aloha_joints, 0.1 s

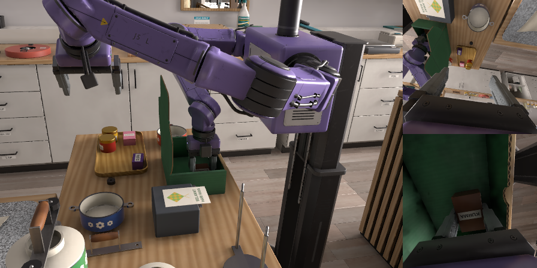R joints 97 1 64 109 -70 -75 35, 301 70 31, 0 0 -100, -100 -4 0, 53. L joints 107 49 94 67 -13 -117 -24, 580 250 372, 0 -59 -81, 100 1 0, 94. Torso joints 749. Base. Camera 477 998 603, -16 -89 -42, -99 16 3
[1.865, 0.858, 1.636, 1.169, -0.227, -2.038, -0.423, 1.00, 1.699, 0.021, 1.125, 1.910, -1.228, -1.310, 0.618, 0.57, 0.749, 0.000, 0.000, 0.000]

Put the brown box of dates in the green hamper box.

[1.865, 0.858, 1.636, 1.169, -0.227, -2.038, -0.423, 1.00, 1.698, 0.022, 1.122, 1.911, -1.232, -1.308, 0.619, 0.67, 0.749, 0.000, 0.000, 0.000]
